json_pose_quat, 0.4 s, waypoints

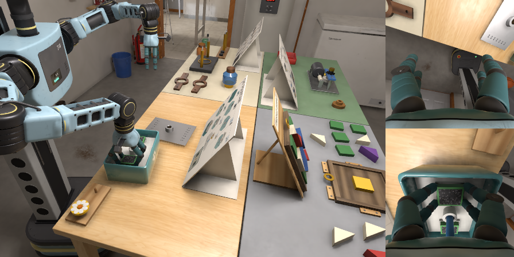R 400 -254 73, -1 1 -100, -99 10 1, 44, tips 19 -29 130, 19 31 131, -19 31 131, -19 -30 131. L 442 254 229, 0 0 -100, 0 -100 0, 112, tips 19 66 131, 19 -66 131, -19 -66 131, -19 66 131. Base. Camera 582 -921 697, 4 81 -59, 100 -3 3
{"right": {"position": [0.400, -0.254, 0.073], "rotation": [0.001, 0.669, -0.743, -0.007], "gripper": 0.044, "thumb": [0.019, -0.029, 0.130], "index": [0.019, 0.031, 0.131], "middle": [-0.019, 0.031, 0.131], "ring": [-0.019, -0.030, 0.131]}, "left": {"position": [0.442, 0.254, 0.229], "rotation": [0.000, 1.000, 0.000, -0.001], "gripper": 0.112, "thumb": [0.019, 0.066, 0.131], "index": [0.019, -0.066, 0.131], "middle": [-0.019, -0.066, 0.131], "ring": [-0.019, 0.066, 0.131]}, "base": [0.000, 0.000, 0.000]}

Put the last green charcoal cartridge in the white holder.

{"right": {"position": [0.401, -0.254, 0.085], "gripper": 0.058, "thumb": [0.019, -0.038, 0.130], "index": [0.019, 0.040, 0.131], "middle": [-0.019, 0.039, 0.131], "ring": [-0.019, -0.039, 0.131]}, "left": {"rotation": [0.000, 1.000, 0.000, -0.002]}}
